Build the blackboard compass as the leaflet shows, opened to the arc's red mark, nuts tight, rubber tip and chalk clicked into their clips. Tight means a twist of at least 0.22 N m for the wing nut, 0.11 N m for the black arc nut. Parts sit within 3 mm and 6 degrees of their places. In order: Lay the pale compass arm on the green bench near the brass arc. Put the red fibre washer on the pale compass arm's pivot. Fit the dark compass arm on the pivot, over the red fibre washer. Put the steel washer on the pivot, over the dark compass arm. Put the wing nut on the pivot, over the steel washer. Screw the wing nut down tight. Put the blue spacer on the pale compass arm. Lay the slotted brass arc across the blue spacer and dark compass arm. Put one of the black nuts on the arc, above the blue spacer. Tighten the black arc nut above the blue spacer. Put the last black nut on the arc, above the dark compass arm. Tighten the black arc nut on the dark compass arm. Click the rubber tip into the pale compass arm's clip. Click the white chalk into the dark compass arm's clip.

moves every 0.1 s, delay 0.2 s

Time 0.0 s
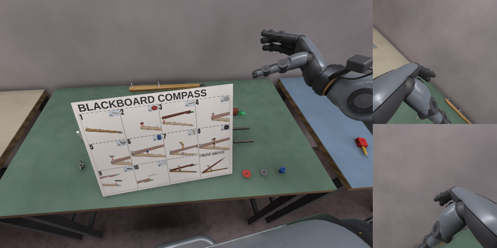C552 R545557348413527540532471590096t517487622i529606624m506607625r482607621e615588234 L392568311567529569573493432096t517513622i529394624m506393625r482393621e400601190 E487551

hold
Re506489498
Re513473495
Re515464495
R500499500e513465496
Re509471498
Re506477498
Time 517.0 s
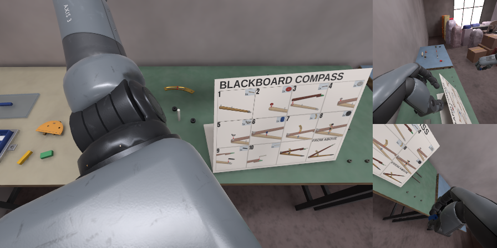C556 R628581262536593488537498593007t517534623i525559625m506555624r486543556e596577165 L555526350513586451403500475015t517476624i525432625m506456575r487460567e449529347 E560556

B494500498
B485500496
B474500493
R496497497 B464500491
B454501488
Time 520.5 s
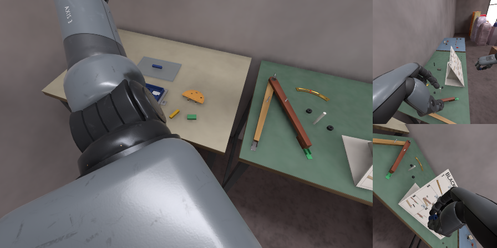C556 R627581262536593488536498593007t517534623i525559624m506555624r486543556e598577168 L554526350513586451403500475015t517476624i525432625m506456575r487460567e446530346 E560556

B500500572
L500500499 B500500566
B500500560
B500500552
R501500499 L501500499 B500500544
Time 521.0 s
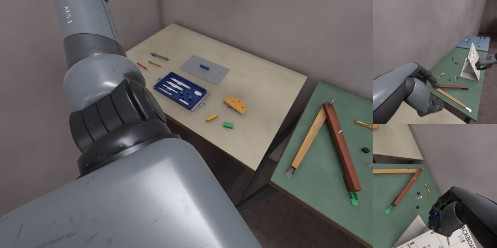C556 R627581262536593488536498593007t517534623i525559624m506555624r486543556e598577167 L554526350513586451403500475015t517476624i525432625m506456575r487460567e447530346 E560556

B500500534
R501500498 B500500525
L501499499 B500500515
R500500498 L502499498 B501500507
B509500501
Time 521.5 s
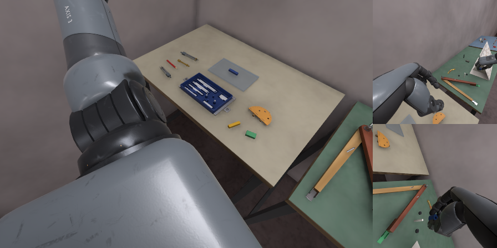C556 R628581262536593488536498593007t517534623i525559624m506555624r486543556e597577165 L555526350513586451403500475015t517476624i525432625m506456575r487460567e450530347 E560556

B524500499
L503502502 B540500499
B548500499
B547500499
B537500499
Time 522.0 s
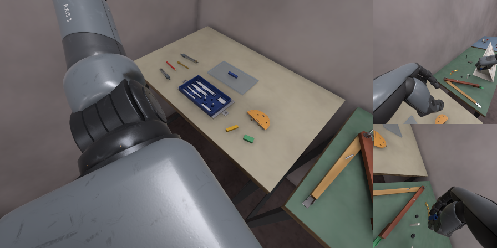C556 R628581262536592489536497593007t517534623i525559624m506555624r486543556e600577167 L555526350513587452403501475015t517476624i525432625m506456575r487460567e453529349 E560556

B521500500
hold
Rt500508498
hold
hold
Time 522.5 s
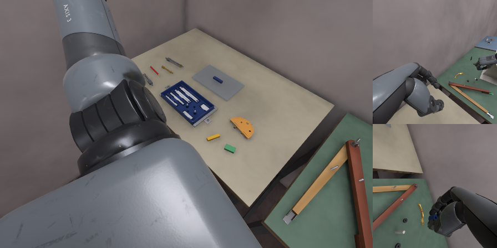C557 R627582261535593488536498593007t517534623i525559624m506555624r486543556e595577164 L555527350512586451403499475015t517476624i525432625m506456575r487460567e448529346 E560556

hold
hold
hold
hold
hold
